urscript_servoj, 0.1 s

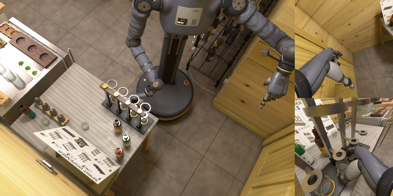R joints -1 12 -34 89 136 88 -26, 458 -253 60, 65 -14 -74, -20 -98 1, 56, tips 15 11 124, 24 82 125, 7 82 125, -10 41 65, -21 40 59. L joints 54 58 -19 109 70 -97 16, 521 340 501, 0 0 -100, -97 26 0, 72, tips 15 12 123, 15 -106 124, 6 -44 74, -10 -40 66, -21 -39 60. Torso joints 860. Base. Camera 1017 -204 1463, -42 2 -91, -5 100 4
servoj([-0.0113, 0.2119, -0.5857, 1.5607, 2.3711, 1.5333, -0.4593]) # right
rq_move(107) # right
set_thumb([0.015, 0.011, 0.124]) # right
set_index([0.024, 0.082, 0.125]) # right
set_middle([0.007, 0.082, 0.125]) # right
set_ring([-0.010, 0.041, 0.065]) # right
set_little([-0.021, 0.040, 0.059]) # right
servoj([0.9401, 1.0181, -0.3271, 1.9046, 1.2221, -1.6920, 0.2745]) # left
rq_move(64) # left
set_thumb([0.015, 0.012, 0.123]) # left
set_index([0.015, -0.106, 0.124]) # left
set_middle([0.006, -0.044, 0.074]) # left
set_ring([-0.010, -0.040, 0.066]) # left
set_little([-0.021, -0.039, 0.060]) # left
set_torso([0.860])
set_base([0.000, 0.000, 0.0000])

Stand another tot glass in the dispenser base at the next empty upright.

servoj([-0.0287, 0.2175, -0.5861, 1.5999, 2.3665, 1.5518, -0.4715]) # right
set_thumb([0.015, 0.010, 0.124]) # right
set_ring([-0.010, 0.040, 0.066]) # right
set_little([-0.022, 0.040, 0.058]) # right
servoj([0.9395, 1.0190, -0.3261, 1.9060, 1.2229, -1.6921, 0.2752]) # left
rq_move(65) # left
set_index([0.015, -0.107, 0.124]) # left
set_middle([0.006, -0.044, 0.075]) # left
set_little([-0.021, -0.038, 0.060]) # left
set_base([0.000, 0.000, 0.0005])
